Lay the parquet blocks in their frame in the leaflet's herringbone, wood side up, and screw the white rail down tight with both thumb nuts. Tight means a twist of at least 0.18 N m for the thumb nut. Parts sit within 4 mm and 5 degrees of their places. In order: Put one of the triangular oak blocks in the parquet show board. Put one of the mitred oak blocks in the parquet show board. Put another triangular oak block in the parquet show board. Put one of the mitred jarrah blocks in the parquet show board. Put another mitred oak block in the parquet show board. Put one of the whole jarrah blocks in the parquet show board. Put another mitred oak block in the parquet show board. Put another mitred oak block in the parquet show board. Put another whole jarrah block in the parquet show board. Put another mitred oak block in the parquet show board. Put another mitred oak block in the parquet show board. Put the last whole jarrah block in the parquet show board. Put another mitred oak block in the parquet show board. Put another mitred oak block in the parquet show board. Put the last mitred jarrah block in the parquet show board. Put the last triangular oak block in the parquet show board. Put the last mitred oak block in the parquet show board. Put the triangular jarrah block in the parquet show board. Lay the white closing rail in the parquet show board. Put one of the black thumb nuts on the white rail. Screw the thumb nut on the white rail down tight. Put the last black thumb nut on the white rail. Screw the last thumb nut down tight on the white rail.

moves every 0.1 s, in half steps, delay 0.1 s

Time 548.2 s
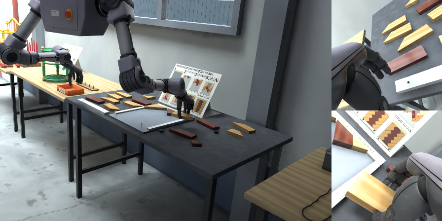C519 R533640653503600505546494589044t515517624i523576625m505576625r488542556l472539551e472580566 L368625726500600500447500415060t515491624i524416625m505416625r486415622l464415610e309572638

R451506617502440502500
R457508602502446502500
R469506573502462502500
R478504549500474502500
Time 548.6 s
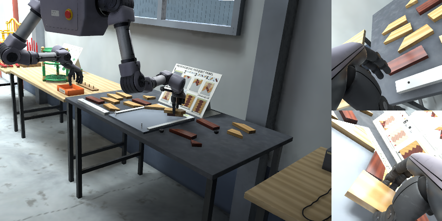C519 R524641675501600507510493599044t515517624i523576625m505576625r488542556l472539551e471586586 L368625726500600500447500415060t515491624i524416625m505416625r486415622l464415610e309572638

R489502522500488502500
hold
R500500500
hold
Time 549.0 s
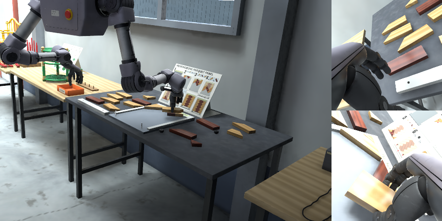C519 R522642677500600507504493600044t515517624i523576625m505576625r488542556l472539551e471586589 L368625726500600500447500415060t515491624i524416625m505416625r486415622l464415610e309572638

hold
hold
R504512501
R507522505500498500500
R507526505
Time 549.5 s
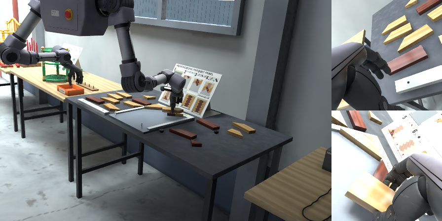C519 R523643678500600507504493600044t515517624i523576625m505576625r488542556l472539551e472586590 L368625726500600500447500415060t515491624i524416625m505416625r486415622l464415610e309572638

R504526501
R502530500
R500534500t501515497i500493499m500492498r500501500l500501500
R500528500t500505500i500498500m500497500r500501500
